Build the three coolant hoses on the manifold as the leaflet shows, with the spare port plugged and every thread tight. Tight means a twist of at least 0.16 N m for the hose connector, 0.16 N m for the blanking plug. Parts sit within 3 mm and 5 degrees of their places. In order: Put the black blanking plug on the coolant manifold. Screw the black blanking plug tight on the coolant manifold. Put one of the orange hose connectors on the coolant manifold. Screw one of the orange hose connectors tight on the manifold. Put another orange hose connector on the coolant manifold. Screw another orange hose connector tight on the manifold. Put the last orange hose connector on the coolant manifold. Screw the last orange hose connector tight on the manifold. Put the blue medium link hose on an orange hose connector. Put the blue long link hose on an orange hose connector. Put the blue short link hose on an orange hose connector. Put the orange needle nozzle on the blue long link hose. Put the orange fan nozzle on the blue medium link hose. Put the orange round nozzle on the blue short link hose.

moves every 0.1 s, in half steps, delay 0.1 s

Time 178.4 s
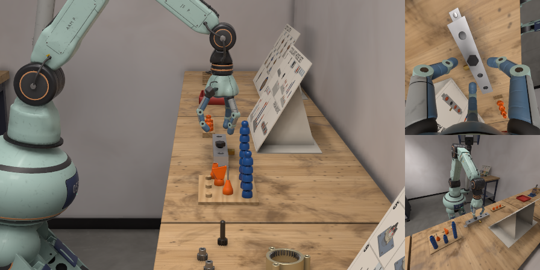C515 R514611704500600500438500578062t500461647i534519646m466520646e440503707

hold
hold
R501520498t500511500i490495500m509495500
R499542497t500507498i492496498m508495498
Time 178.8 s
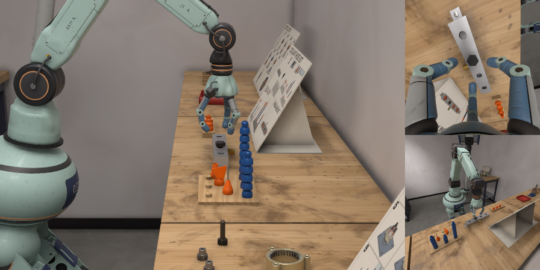C515 R514612704500600500437500578062t500461647i534519646m467520646e440503707

R498546499t500504500i497499500m503498500
R500538500t500504500i497498500m503498500
R500522500t500507499i492495498m508495498
Rt500518494i478488491m522487491
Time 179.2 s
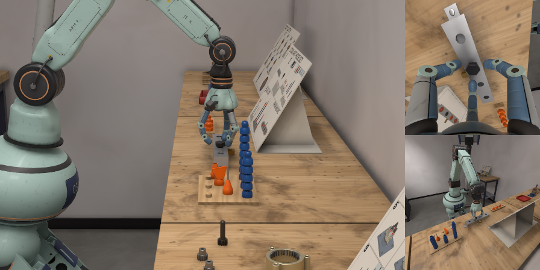C515 R514621704500600500437500578042t500471646i526514646m475515646e445507707

Rt500503499i496498499m504498499
R500500500t500495502i505503503m494503503
Rt500497502i502501502m498502502
Rt500509497i489494496m511494496
